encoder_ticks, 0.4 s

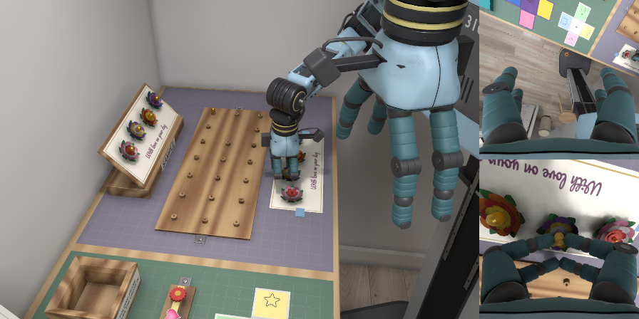R joints -23 49 -17 125 -146 83 135, 276 -275 6, 0 0 -100, 15 99 0, 10, tips 19 -13 110, 19 13 109, -19 7 109, -19 -7 109. L joints 140 63 -105 124 -54 103 -28, 330 220 440, 0 0 -100, 0 -100 0, 112, tips 19 66 131, 19 -66 131, -19 -66 131, -19 66 131. Torso joints 787. Base. Camera 534 523 715, -15 -77 -62, -98 20 -2
1789,2607,1860,3467,388,2990,3583,10,19,-13,110,19,13,109,-19,7,109,-19,-7,109,3641,2766,858,3460,1429,3217,1731,112,19,66,131,19,-66,131,-19,-66,131,-19,66,131,787,0,0,2048

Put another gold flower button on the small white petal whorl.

1784,2615,1872,3488,398,3004,3590,20,19,-18,109,19,18,109,-19,18,108,-19,-18,109,3641,2766,858,3460,1429,3217,1731,112,19,66,131,19,-66,131,-19,-66,131,-19,66,131,787,0,0,2048
